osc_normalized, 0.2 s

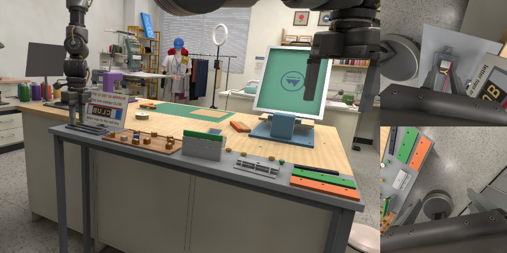R 586 -240 247, 0 0 -100, 0 -100 0, 110. L 134 526 31, 0 0 -100, 73 69 0, 31. Base. Camera 152 -589 295, 38 89 -24, 93 -37 8

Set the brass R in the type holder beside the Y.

[0.000, 0.000, 0.000, 0.000, 0.000, 0.000, -1.00, 0.006, -0.005, 0.061, -0.002, 0.001, -0.013, 0.43, 0.000, 0.000, 0.000]
